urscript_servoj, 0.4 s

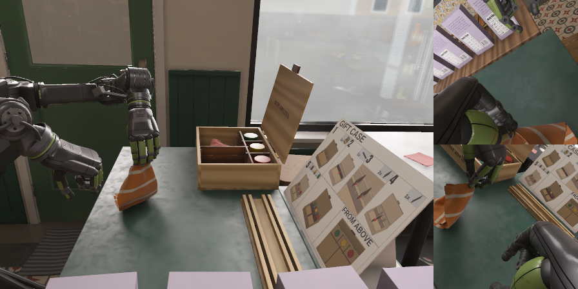R joints 135 74 -117 127 100 -59 31, 392 -218 984, -8 17 -98, 91 42 0, 19, tips 15 23 124, 15 71 126, 6 44 74, -10 41 66, -22 39 59. L joints 89 21 -70 88 95 -73 -12, 480 -35 966, 0 1 -100, -21 98 1, 0, tips 12 -41 125, 21 -45 124, 4 -50 127, -13 -48 121, -28 -49 109. Torso joints 310. Base. Camera 614 -832 1347, 9 92 -38, 100 -8 4
servoj([2.3534, 1.2956, -2.0403, 2.2136, 1.7477, -1.0338, 0.5491]) # right
rq_move(204) # right
set_thumb([0.015, 0.023, 0.124]) # right
set_index([0.015, 0.071, 0.126]) # right
set_middle([0.006, 0.044, 0.074]) # right
set_ring([-0.010, 0.041, 0.066]) # right
set_little([-0.022, 0.039, 0.059]) # right
servoj([1.5473, 0.3705, -1.2277, 1.5393, 1.6627, -1.2752, -0.2031]) # left
rq_move(255) # left
set_thumb([0.012, -0.041, 0.125]) # left
set_index([0.021, -0.045, 0.124]) # left
set_middle([0.004, -0.050, 0.127]) # left
set_ring([-0.013, -0.048, 0.121]) # left
set_little([-0.028, -0.049, 0.109]) # left
set_torso([0.310])
set_base([0.000, 0.000, 0.0000])

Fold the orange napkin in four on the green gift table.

rq_move(203) # right
set_thumb([0.015, 0.022, 0.124]) # right
set_index([0.015, 0.070, 0.126]) # right
set_ring([-0.010, 0.040, 0.066]) # right
set_little([-0.021, 0.039, 0.059]) # right
servoj([1.5709, 0.3984, -1.1920, 1.5394, 1.7154, -1.3287, -0.2464]) # left
set_thumb([0.017, -0.062, 0.117]) # left
set_index([0.019, -0.039, 0.121]) # left
set_middle([0.005, -0.042, 0.123]) # left
set_ring([-0.013, -0.047, 0.121]) # left
set_base([0.000, 0.000, -0.0002])
